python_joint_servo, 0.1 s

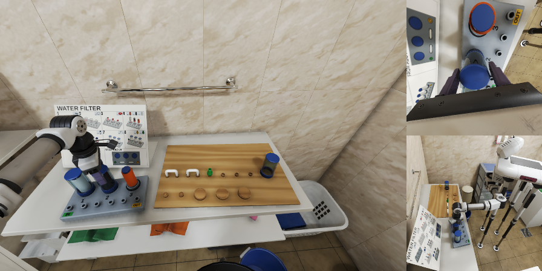R joints -112 100 91 89 80 88 -116, 463 515 941, 1 0 -100, -66 -75 -1, 65. Torso joints 623. Base. Head 20 39. Camera 250 29 1426, 73 27 -63, 34 -94 0
arm.servo_j([-1.949, 1.744, 1.594, 1.551, 1.391, 1.538, -2.022])
arm.gripper.move(0.065)
torso.move(0.623)
base.move(0.000, 0.000, 0.000)
head.move(0.351, 0.682)

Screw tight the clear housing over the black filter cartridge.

arm.servo_j([-1.949, 1.743, 1.594, 1.550, 1.390, 1.538, -2.020])
arm.gripper.move(0.048)
